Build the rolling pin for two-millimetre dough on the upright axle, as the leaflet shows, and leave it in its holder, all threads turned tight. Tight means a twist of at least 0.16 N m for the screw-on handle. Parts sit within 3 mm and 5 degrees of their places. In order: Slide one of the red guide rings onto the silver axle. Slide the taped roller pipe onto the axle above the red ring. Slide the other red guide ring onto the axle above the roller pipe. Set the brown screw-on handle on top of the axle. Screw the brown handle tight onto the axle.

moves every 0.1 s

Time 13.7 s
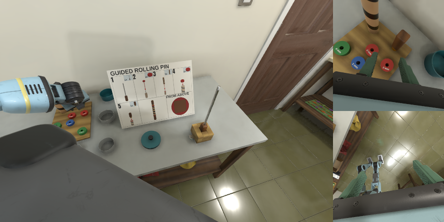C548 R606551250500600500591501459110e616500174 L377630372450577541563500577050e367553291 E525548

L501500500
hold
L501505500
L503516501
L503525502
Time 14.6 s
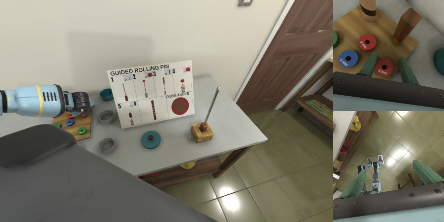C548 R606551250500600500591501459110e616500174 L378643373450576541564500577050e372555298 E525548

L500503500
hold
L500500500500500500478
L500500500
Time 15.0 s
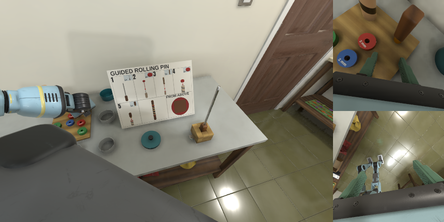C548 R606551251500600500591501459110e616500174 L378644373450576541564499577044e372555298 E525548

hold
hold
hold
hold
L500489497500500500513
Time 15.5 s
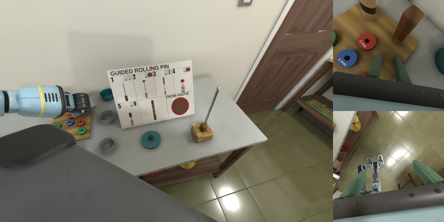C548 R606551250500600500591501459110e616500174 L378643372450576541564500577028e372555298 E525548

L501478494500500500522
L503475486500499500500
L504477478499498500500
L505484472499498500500
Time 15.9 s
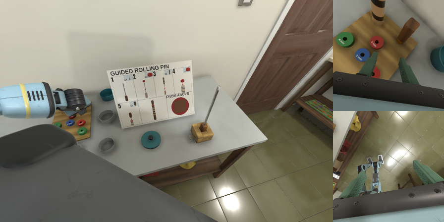C548 R606551251500600500591501459110e616500174 L379633365450577540562500578050e367553291 E525548

L506491470500498500500
L504496474
L503498482499499500500
L502499491
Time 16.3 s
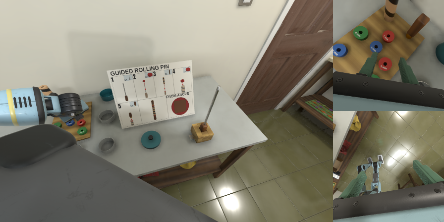C548 R606551251500600500591501459110e616500174 L381631355449577539561500579050e363553284 E525548

hold
hold
L499511501
L499521501501500500500
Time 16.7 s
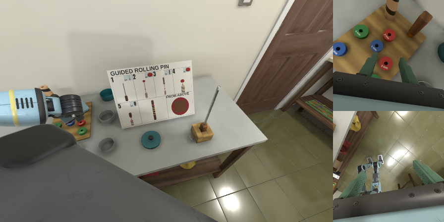C548 R606551251500600501591501459110e616500174 L381633355449577539561500579050e364553285 E525548

L499525501
L499523500
L500517500
L500511499
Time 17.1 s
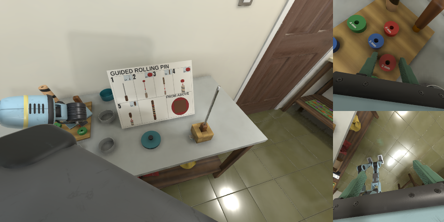C548 R606551250500600500591501459110e616500174 L381643355449577539561500579050e366554289 E525548

L500505500
hold
L500500500
L500500500500500500478
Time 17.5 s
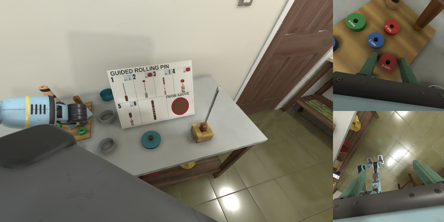C548 R606551251500600500591501459110e616500174 L381644355449577539561500579049e367555290 E525548

hold
hold
hold
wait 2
L500487500
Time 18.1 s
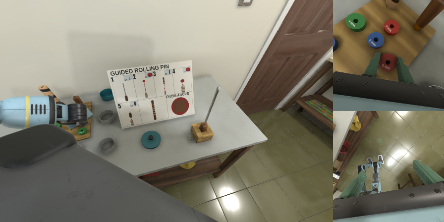C548 R606551250500600500591501459110e616500174 L381643355449577539561500579038e367555290 E525548

L502473501
L508463503500503500500
L516458506500507500500
L529454510500512500500
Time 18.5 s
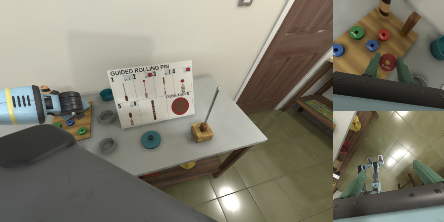C548 R606551251500600500591501459110e616500174 L386626357452577543567499574038e363553284 E525548

L540452513500516501500
L546453513500518501500
L549454512500520500500
L551456511500521500500
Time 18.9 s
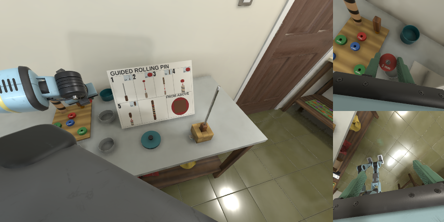C548 R606551251500600500591500459110e616500174 L406605362466576555585500552038e364551286 E525548

L553457509500521500500
L556459506500522500500
Re500500501 L558462503500523500500e513490520
L559465501500524499500e515487521
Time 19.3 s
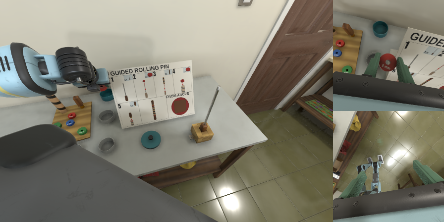C548 R606551251500600500591500459110e616500174 L431588365486576563598500521038e369548294 E525548

L561467499500525499500e517486522
L563472495499527500500
L565474493499527500500
L566477490500527500500
